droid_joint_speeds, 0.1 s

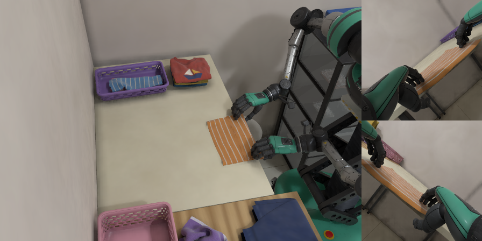R joints 22 76 -63 128 -51 -46 111, 452 -211 759, 60 11 -80, 78 17 61, 47, tips 15 16 124, 21 79 126, 4 78 125, -12 78 122, -28 81 110. L joints 74 33 -115 120 -26 -80 107, 448 -5 760, 56 -13 -82, -79 19 -58, 45, tips 15 -17 125, 21 -76 126, 4 -78 126, -12 -77 122, -28 -78 109. Torso joints 198. Base. Camera 918 780 1772, -14 -70 -69, -98 20 0

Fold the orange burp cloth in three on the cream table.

[-0.15, -0.14, -0.02, -0.19, -0.74, -0.21, 0.46, 0.58, 0.000, -0.047, 0.010, 0.000, 0.000, 0.000, 0.000, -0.022, 0.000, 0.000, 0.023, 0.000, 0.009, 0.049, 0.000, -0.14, -0.05, -0.09, -0.19, -0.56, -0.07, 0.27, 0.61, 0.001, 0.033, 0.007, 0.000, -0.008, 0.010, 0.000, 0.011, 0.010, -0.002, -0.029, 0.000, 0.000, -0.031, 0.000, 0.000, 0.000, 0.000, 0.00]
